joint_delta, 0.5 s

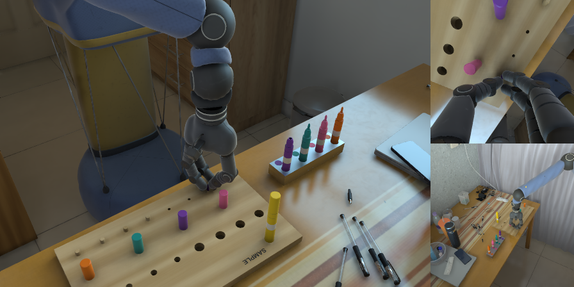R joints 111 23 -125 94 -63 19 -48, 815 -118 42, -4 0 -100, -89 -46 3, 0, tips 0 -10 176, 15 9 178, -15 7 177. Torso joints 552. Base. Camera 1369 -461 686, -65 42 -64, 54 84 0

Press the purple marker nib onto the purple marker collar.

R505501502502496504500501t500503499i500496498m500498500
